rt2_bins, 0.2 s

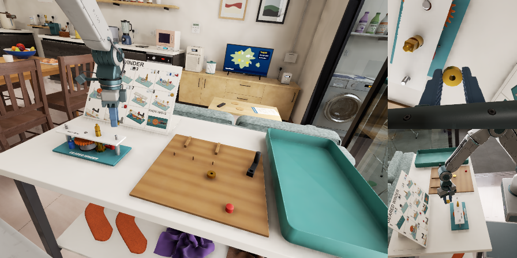R 542 152 98, 0 0 -100, 79 61 0, 27. Camera 100 -329 406, 82 33 -46, 42 -90 10

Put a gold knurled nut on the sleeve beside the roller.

0 114 155 133 127 127 203 218
